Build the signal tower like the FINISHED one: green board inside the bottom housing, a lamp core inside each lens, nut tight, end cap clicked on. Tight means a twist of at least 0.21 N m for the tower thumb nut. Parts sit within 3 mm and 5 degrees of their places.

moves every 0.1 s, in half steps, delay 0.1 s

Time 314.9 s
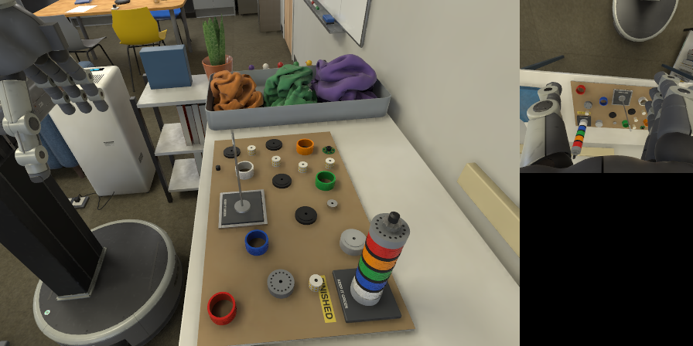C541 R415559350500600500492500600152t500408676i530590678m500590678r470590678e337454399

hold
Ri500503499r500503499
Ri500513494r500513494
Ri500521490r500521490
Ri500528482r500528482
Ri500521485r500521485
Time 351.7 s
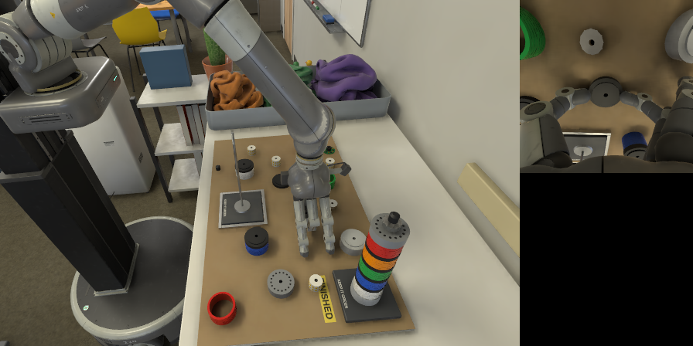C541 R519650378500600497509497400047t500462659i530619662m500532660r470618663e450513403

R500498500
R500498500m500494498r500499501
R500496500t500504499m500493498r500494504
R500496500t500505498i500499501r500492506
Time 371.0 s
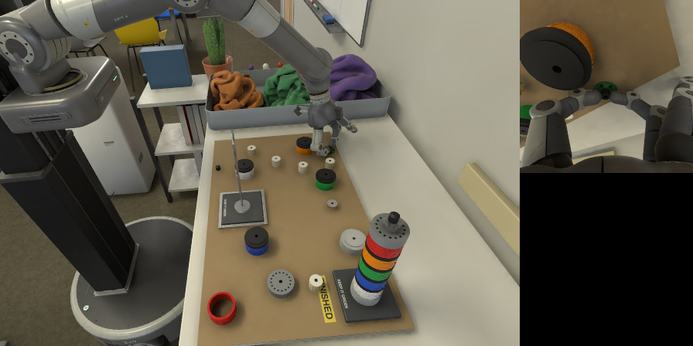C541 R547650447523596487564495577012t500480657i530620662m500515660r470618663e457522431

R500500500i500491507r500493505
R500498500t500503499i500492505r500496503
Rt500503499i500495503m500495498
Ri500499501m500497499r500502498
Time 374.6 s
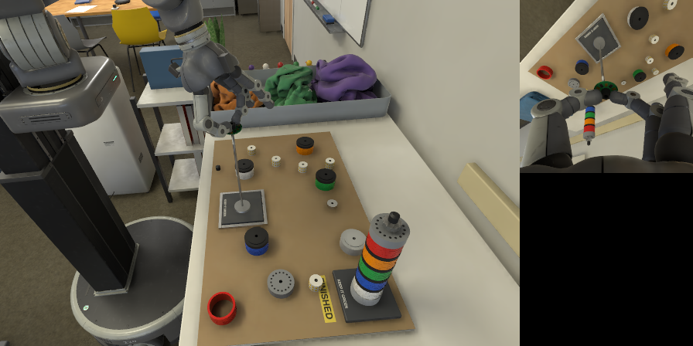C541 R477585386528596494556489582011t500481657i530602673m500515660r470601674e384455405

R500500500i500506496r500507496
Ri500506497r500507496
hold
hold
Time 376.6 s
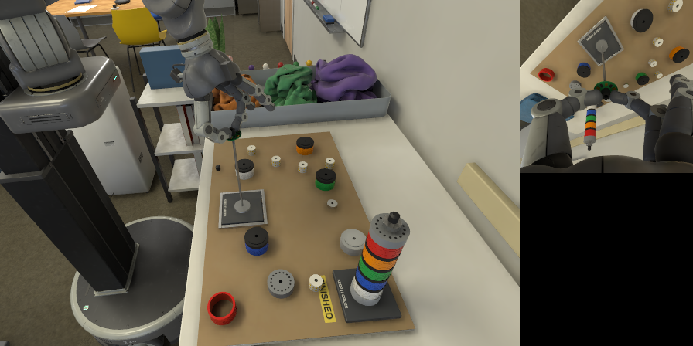C541 R477587386525596493556491582011t500481658i530611668m500515661r470610668e387455407

Re508496523
hold
Re505498515
hold
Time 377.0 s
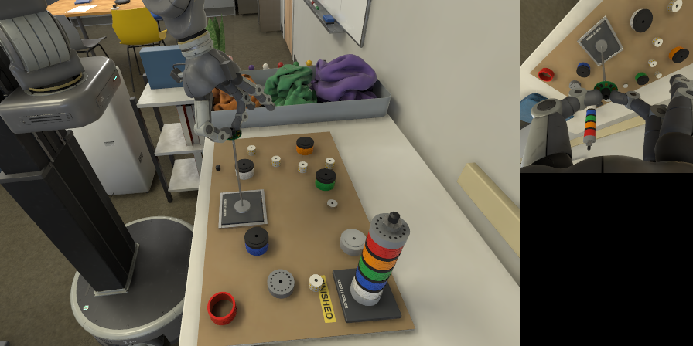C541 R477587386525596493557491582011t500481658i530611668m500515661r470610668e388455411

Re506498517
hold
Re506498517
hold
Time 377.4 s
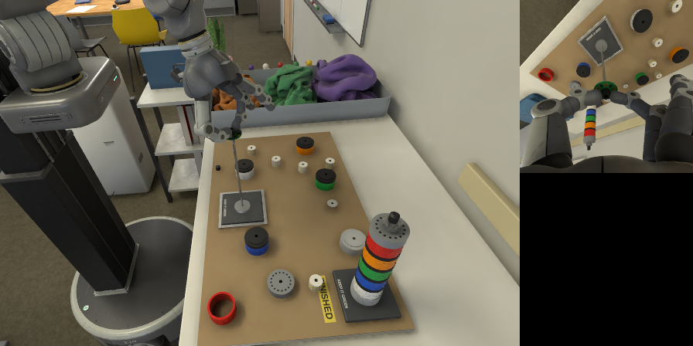C541 R477588386525597493557491582011t500481658i530611668m500515661r470610668e390455415

Re506498517
hold
Re506500517
hold
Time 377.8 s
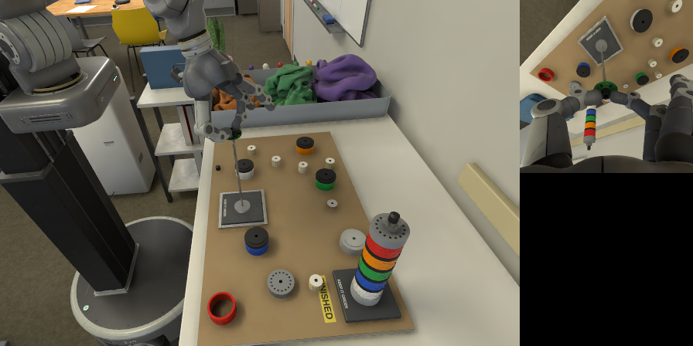C541 R477588386525597493557492582011t500481658i530611668m500515661r470610668e391455418

R501508502e509502509
R499524498e520504502
R499536498497500497500
R499542498494500494500
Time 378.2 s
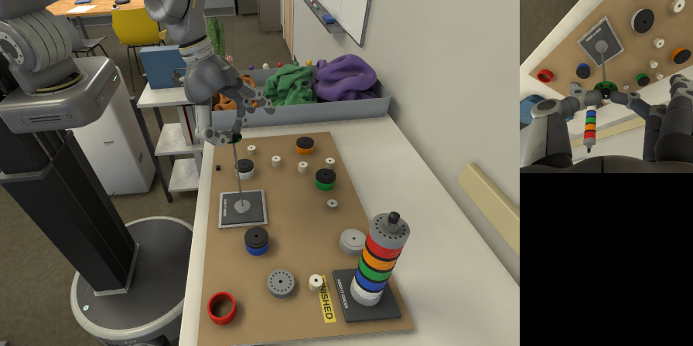C541 R477591386525596492556492582011t500481658i530611668m500515661r470610668e394455419

R498542501488500489500
R499540503482502485500
R499540504479502482500i500499501m500495498
R501544504480502479500i500497502m500495497r500498502
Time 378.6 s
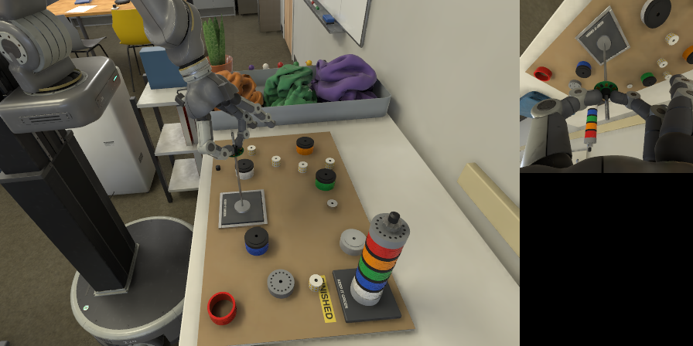C541 R477601386536591481557495582011t500481657i530611668m500515661r470610668e401457423

R501546502484500482500t500503499i500496502m500494497r500496503
R500550500i500496502r500494504
R500552500i500495503
R500554500t500503499i500496502m500496499e552532491
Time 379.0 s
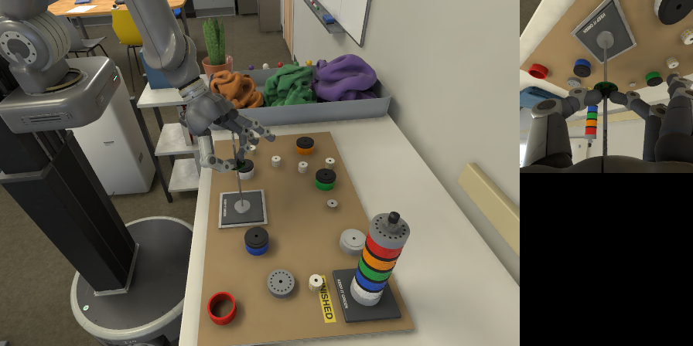C541 R477612386542587474556497582011t500481658i530606670m500515660r470605671e413463429

R500554500t500502499i500499500m500497499r500501499e551534487
R500554500i500503498r500503498e549536490
R500554500i500505497r500504497e549538490
R500554500i500505497r500504497e547540491
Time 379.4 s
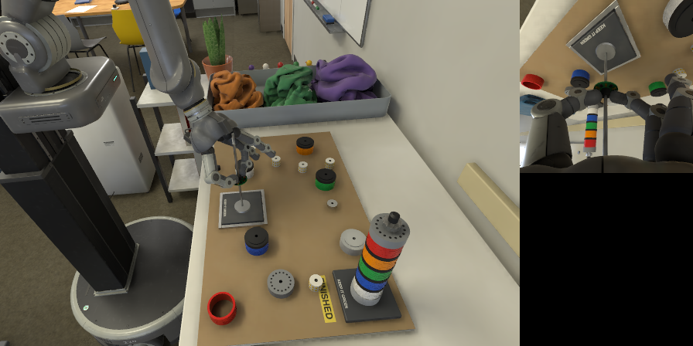C541 R477625386542587474556497582011t500481658i530606670m500515661r470606670e424471426

R500554500e547542491
R500554500e546544491
R500554500e543544490
R498552501e541546491
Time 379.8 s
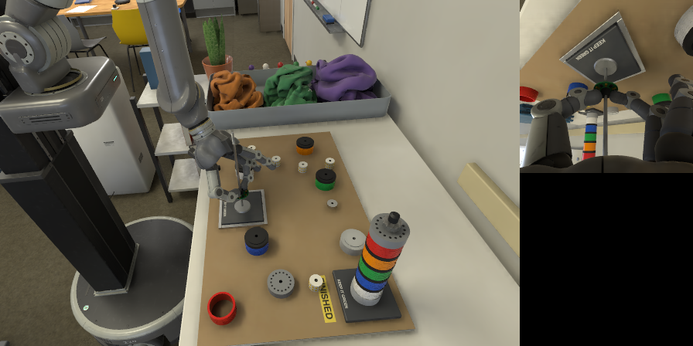C541 R477635386542587474556497582011t500481658i530609668m500515661r470609668e432478425

R500546500t500501499m500498499r500501500e535542492
R500536500t500501500m500499500r500500501e525532494
R500522500t500499500m500501500r500499500e516520497
R500508500t500497500m500503500r500499500e506508498
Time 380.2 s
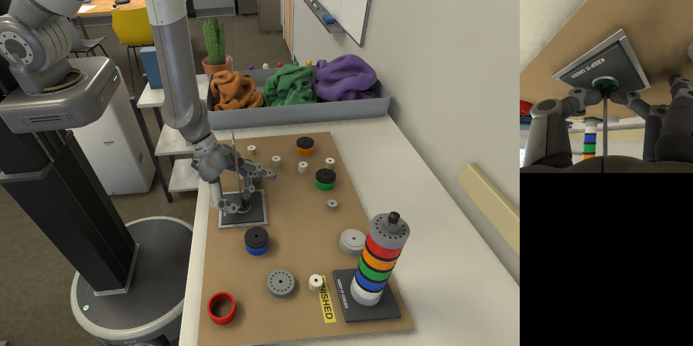C541 R477645386542587474556497583012t500481658i530609668m500515661r470610668e440487424

Rt500496500m500504500e500502500
Rt500496500
Rt500498500i500506496m500504500r500506496
Ri500510493m500502499r500509494
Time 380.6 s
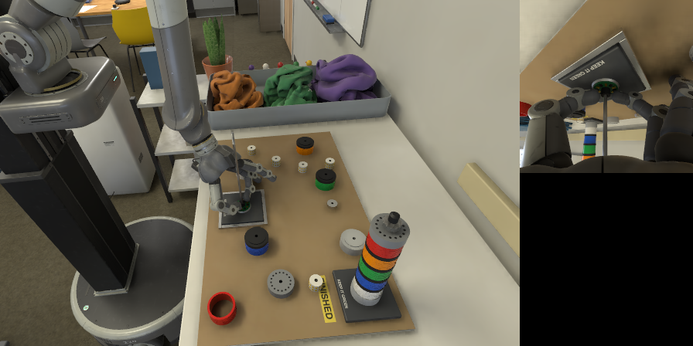C541 R477645386543587474556497583019t500477658i530609668m500519661r470609668e441488424

R498490501i500511492r500510493
R500470500i500509493r500508494
R493450504i500507495r500507495
R477442514t500501500r500506496
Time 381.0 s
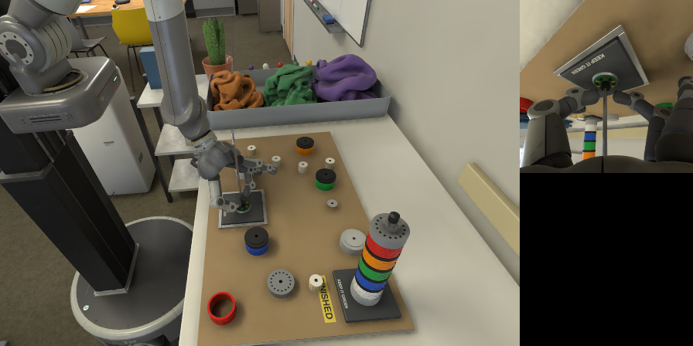C541 R477641386543587474556497583021t500477658i530621660m500521660r470619661e438486424

R473444532
R481450557i500501499r500501499
R504462575
R540472577r500502498
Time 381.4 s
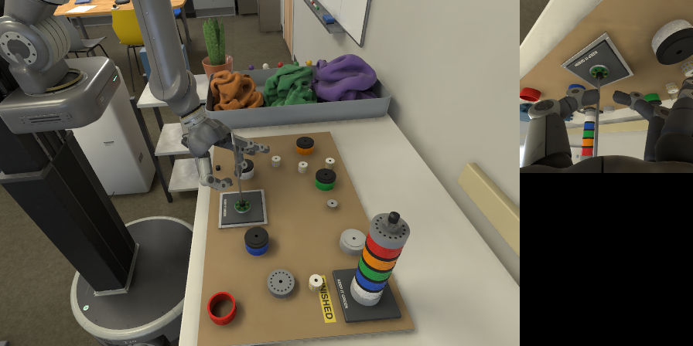C541 R473629395543587475556497583020t500477658i530624657m500521660r470623659e428474431

R571484567
R589494553r500503497
R595498527
R597496493
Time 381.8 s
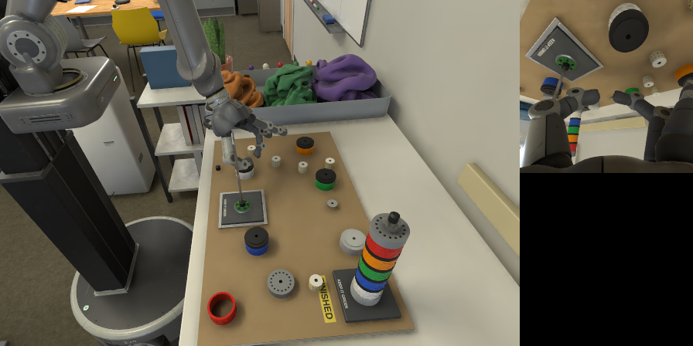C541 R491626409542587474557497582020t500477658i530625657m500521660r470622659e427476449

R590496460
R576496430
R560494415r500504496
R549492408
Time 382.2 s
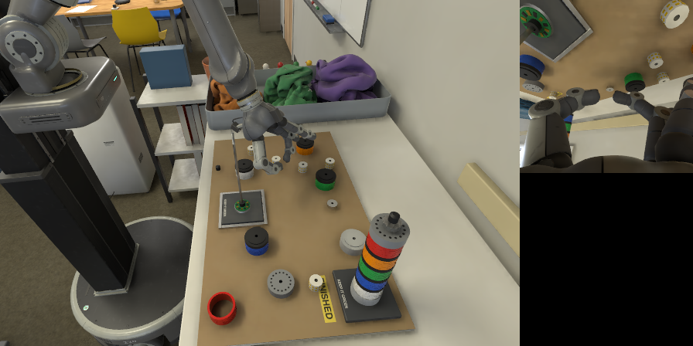C541 R509625396542587474557498582020t500477658i530625657m500521660r470622659e434481439

R542490404
R537492401
R530492412499500498500
R520494434
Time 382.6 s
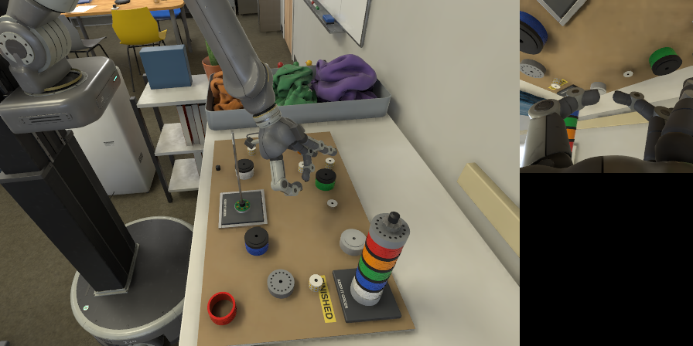C541 R517623377542587474557497582020t500477658i530625657m500521660r470622659e436483425

R510496461
R503498482
hold
hold
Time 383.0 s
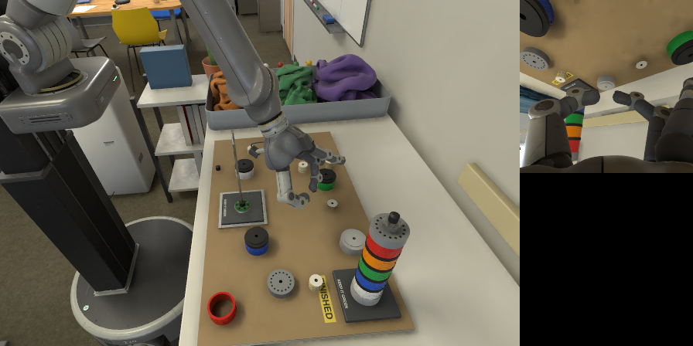C541 R519623370543587474557497582020t500477658i530625657m500521660r470622659e436484416

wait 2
Rt500498502m500502502
Rt500485513m500515512
Rt500463521m500540520
Rt500441518m500554517
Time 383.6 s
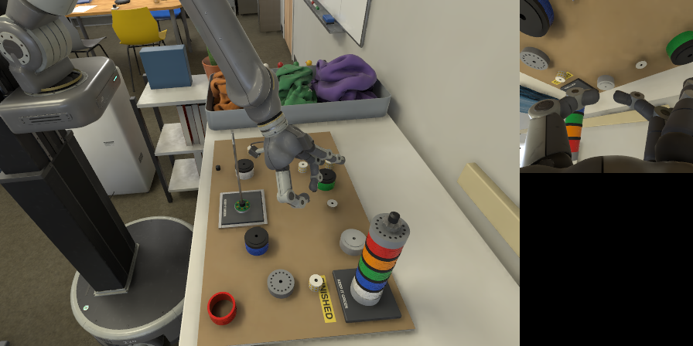C541 R519623370543587474557497582033t500471664i530625657m500528667r470622659e436484417

Rt500446508m500550507
Rt500461499
Rt500480496m500519497
Rt500490497
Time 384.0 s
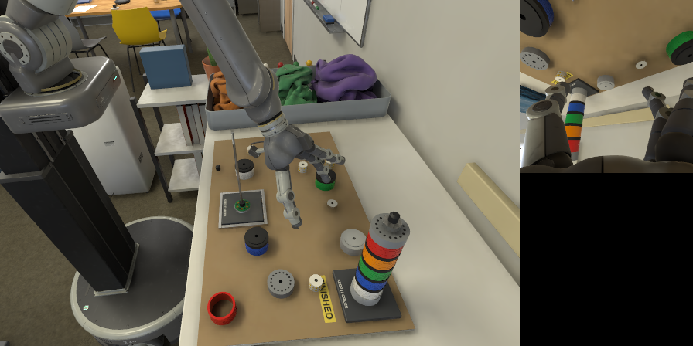C541 R519623370543587474557497582146t500414678i530625657m500583680r470622659e436484417

hold
R504500499t500505499m500492499r500502498
R507502496t500511500m500488500
R512508492500498500500t500511500m500489500
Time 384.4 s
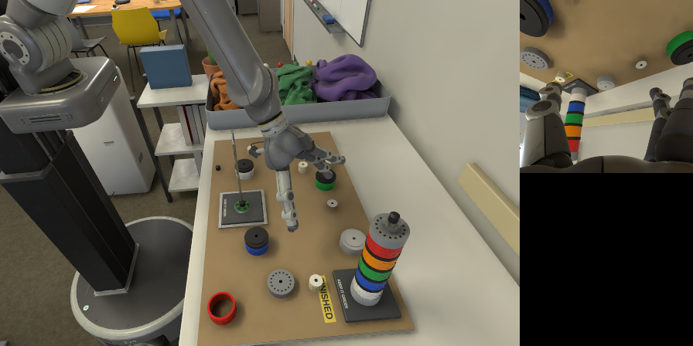C541 R519623370543587474557497582152t500409676i530625657m500589678r470622659e436484416

R519510487t500510499m500489499r500503497
R526512483500496500500t500508499m500489500
R529516480498494501500t500507500m500489500
R535518478498494501500t500506500m500488500
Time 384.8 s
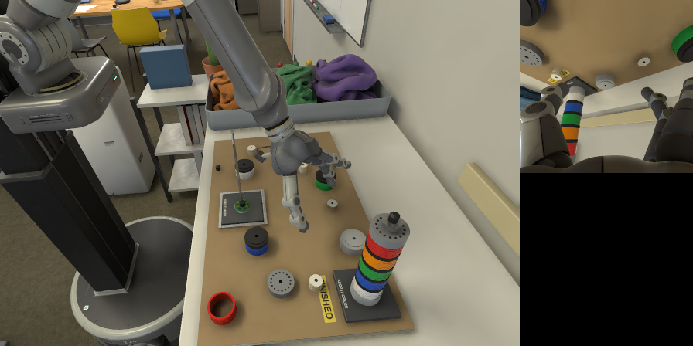C541 R524625367543587475554498584124t500424676i530625657m500571678r470621661e439489412

R536518475498494501500t500507500m500488500
R536518475500494500500t500507500m500488500
R538518475500492500500t500508499m500488500
R536518475498494501500t500508499m500488500e516536478
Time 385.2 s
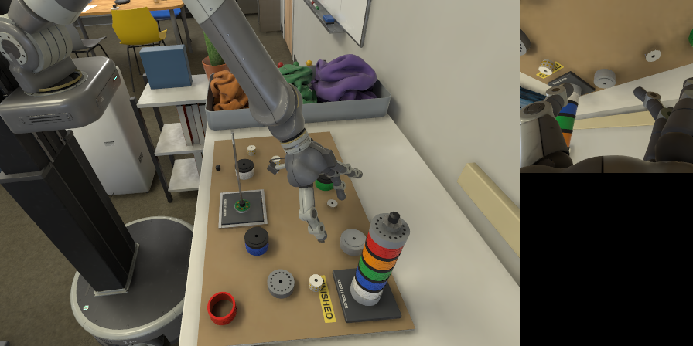C541 R532629361543587476550499586104t500431676i530625657m500557678r470621661e443497405

R535518478498494501500t500509500m500490500e516536484
R532516481499494498500t500509500m500495500e513534483
R527514480499496498500t500510500m500497500e509528482
R520510485t500510500
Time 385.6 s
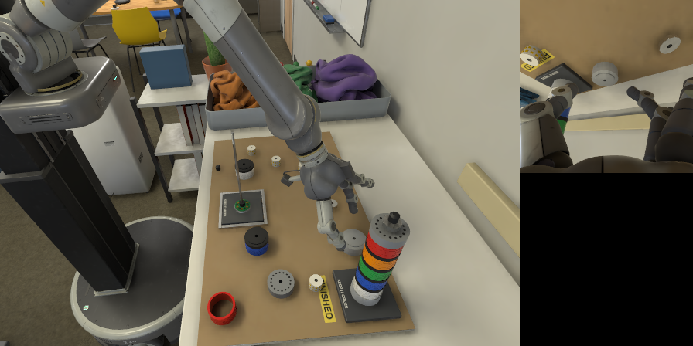C541 R540633356544587477546500589084t500440676i530625657m500547678r470621661e446505402

R514504491500498500500t500510500
R509502497t500499500m500497500
Rt500501500i500496504m500492499r500502498
R500502500t500504500i500499500m500499500r500504496
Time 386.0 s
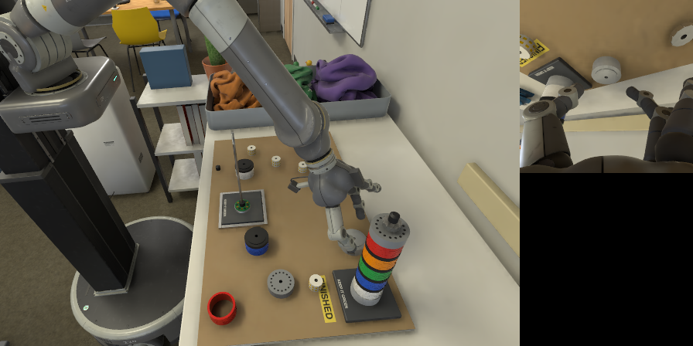C541 R543634355544587478545500589075t500448676i530625657m500546678r470621661e447507401

Rt500505500i500499501m500497500r500503497
Rt500502500i500502498m500504501r500505495
Rt500503500m500503500r500505496
hold
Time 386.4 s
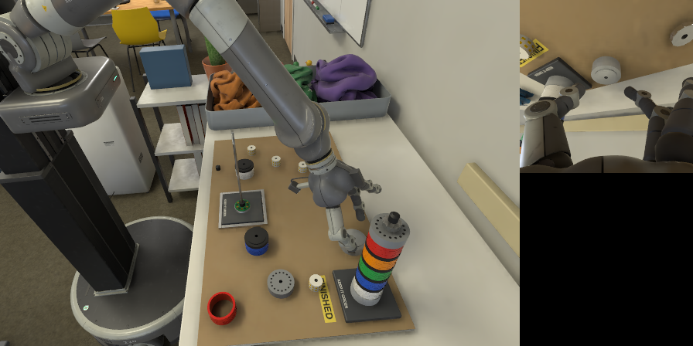C541 R543635355544587478545500589070t500450676i530624657m500543678r470619662e447507401

hold
R499516498r500504496
R499530498
R500536500
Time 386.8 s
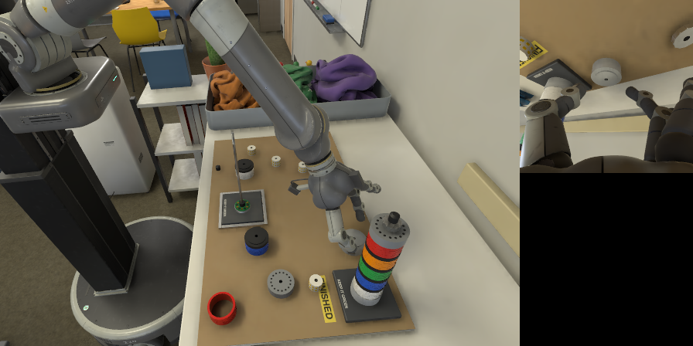C541 R543638354544587478545500589070t500452676i530625657m500545678r470622659e448509400

R500532500t500504500m500497500r500503497
R498528501i500499501m500495500r500503497
R500520500t500503500i500500501m500497500
R498512501t500504499i500499501m500494499r500503497
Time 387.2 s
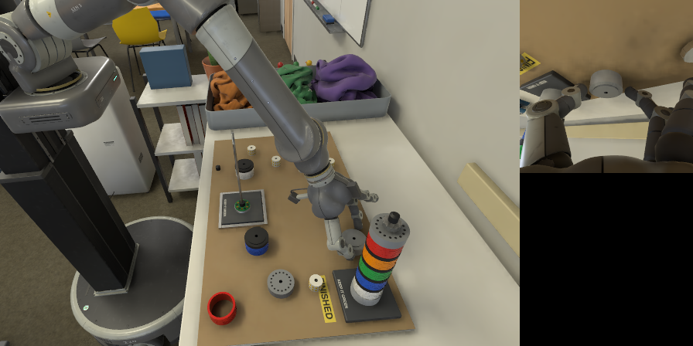C541 R543644355544587478545500589064t500455676i530625657m500542678r470621661e449514399

Rt500501500i500500499m500499500
Rm500501500r500503497
Rt500504500i500502498m500497500r500505496
Rt500505500m500495500
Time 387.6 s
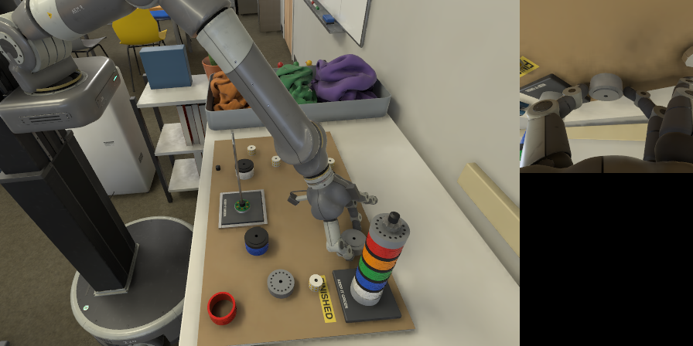C541 R543645355544587478545500589062t500456676i530620661m500541678r470620662e449514399

Rt500505500m500495500
Rt500501500m500500501
Rt500505499i500502498m500493499r500501499
Rt500510498i500498501m500484497r500497502
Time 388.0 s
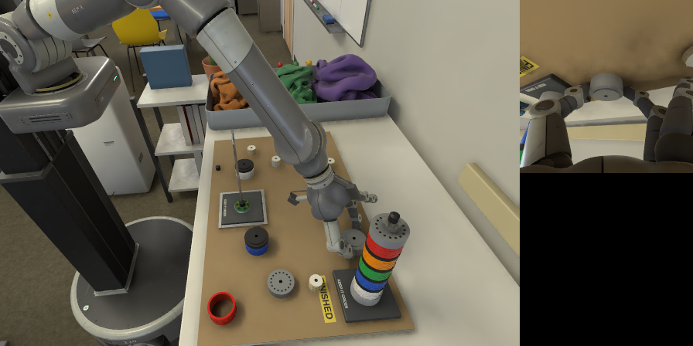C541 R543645355544587478545500589057t500459676i530621660m500539678r470623659e449514399

Rt500514497i500494505m500478494r500493506
Ri500493506r500491507
Rt500515497i500494504m500478494r500493505
Ri500495503r500494504
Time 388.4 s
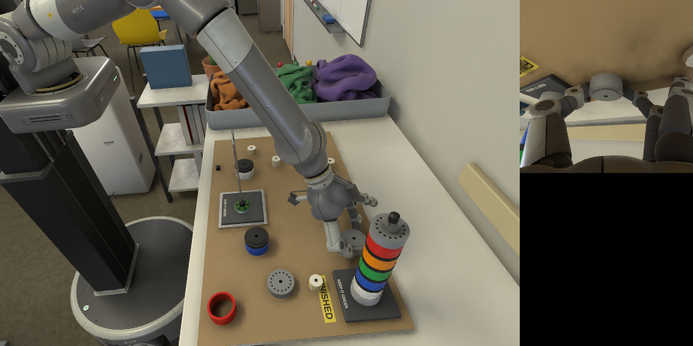C541 R543645355544587478545500589054t500460676i530613667m500537678r470613667e449514399

Ri500496503r500494504
R499496498i500492505r500494504
R499482498r500494504
R497464503i500497502
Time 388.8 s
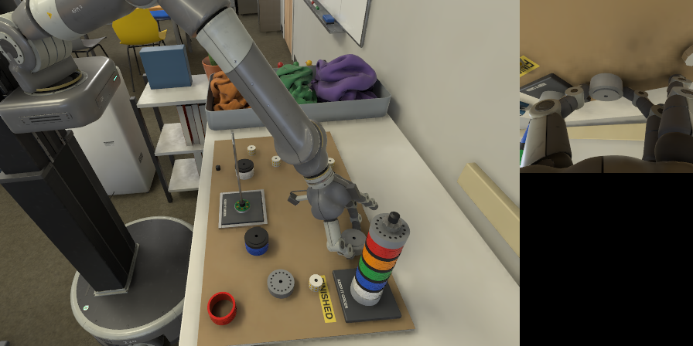C541 R543643354545587478545500589053t500460676i530606672m500537678r470606671e449513399

R480448517500502500500i500497501
R463436529500504500500
R453430537500506500500
R448428540502508499500i500495502
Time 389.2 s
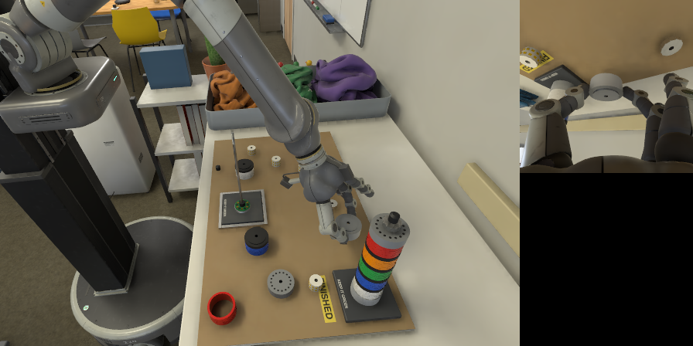C541 R537632359545586477547500588053t500460676i530603673m500537678r470604673e445503403

R446428541502510499500i500494503
R447426543502510499500
R447428543503512501500i500495502
R444430542503512501500
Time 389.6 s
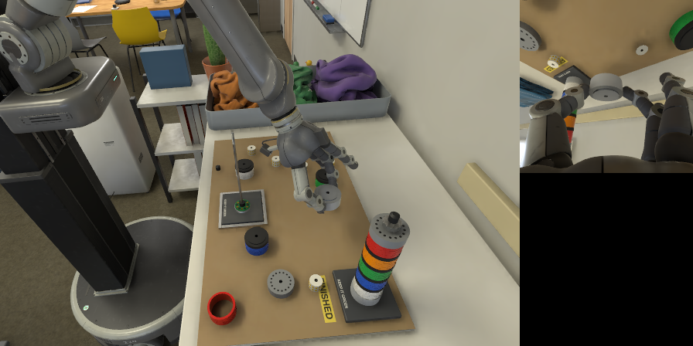C541 R524614369544586474554497584053t500460676i530597676m500537678r470604673e434481416

R439432537500512500500
R435432532500510500500
R432434529503508501500
R429436526503508501500
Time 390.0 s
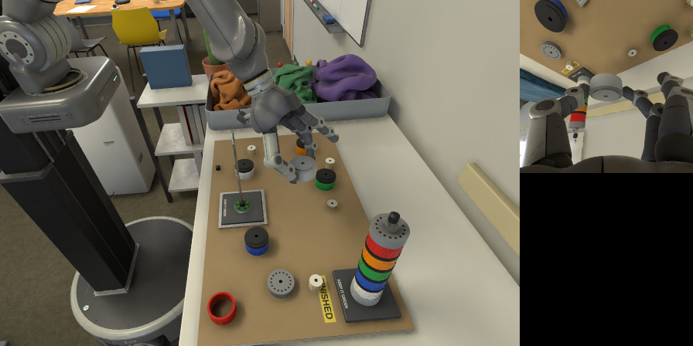C541 R511600376543586472560496580053t500460676i530594676m500537678r470604673e424471425

R428436524501508502500
R429436526500506500500
R427440527500506500500
R423444523501508502500
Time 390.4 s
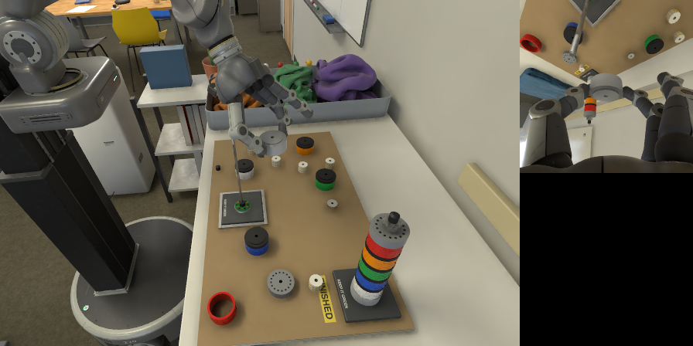C541 R493585382542586471564495577053t500460676i530594676m500537678r470604673e401457435

R427458522503510501500e411470506
R434472522503512501500e418476487
R446494516501510502500e446486489
R461516511
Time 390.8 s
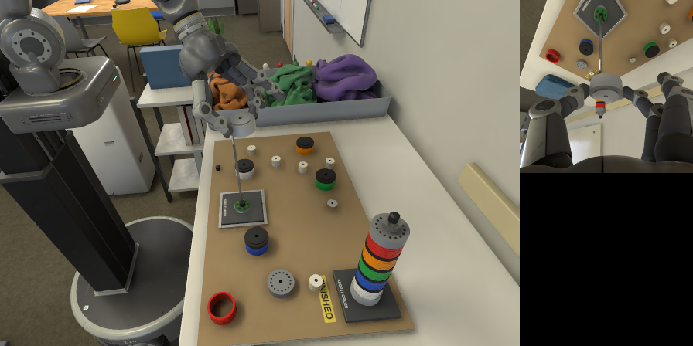C541 R480578386540586469569494573053t500460676i530594676m500537678r470604673e386452434

R479530507498502501500
R492532503
R499522503
R500508500
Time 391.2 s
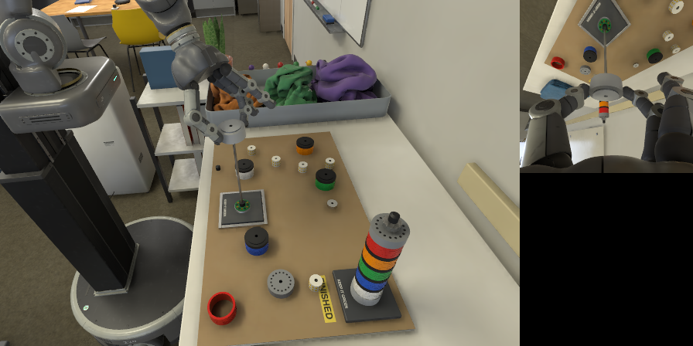C541 R476585387539586468570495571053t500460676i530594676m500537678r470604673e387453436

R500502500
hold
hold
hold
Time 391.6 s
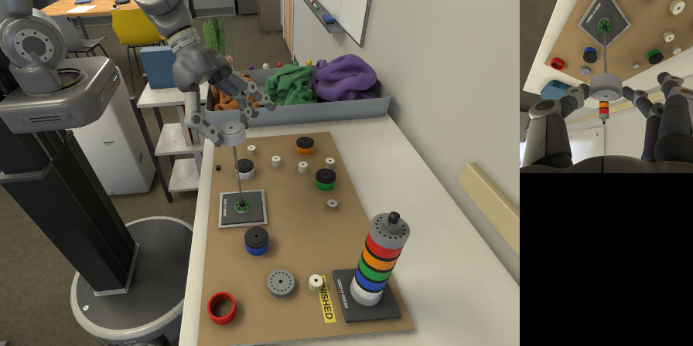C541 R475585387539586468570495571053t500460676i530594676m500537678r470604673e387453436

hold
R500502500
hold
R500506500
R500508500
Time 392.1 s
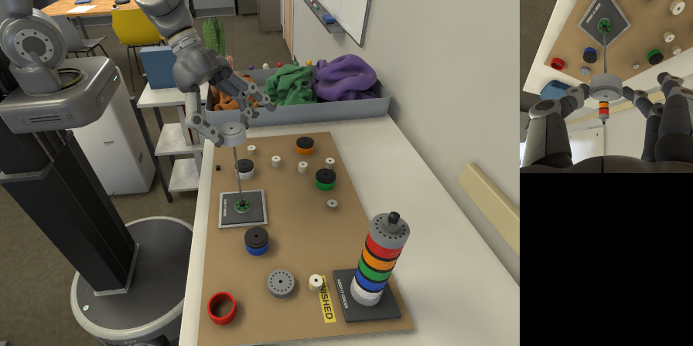C541 R476586387539586468570495572053t500460676i530594676m500537678r470604673e388453437

R500510500
R500510500
R500506500
hold
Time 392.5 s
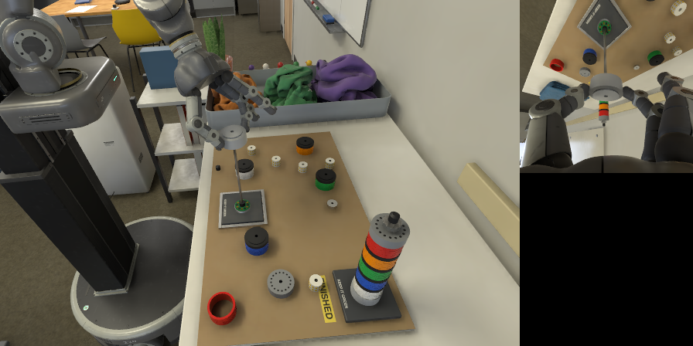C541 R476588387539586468570495571053t500460676i530594676m500537678r470604673e390454438

R498500501
hold
R500502500
R500516500
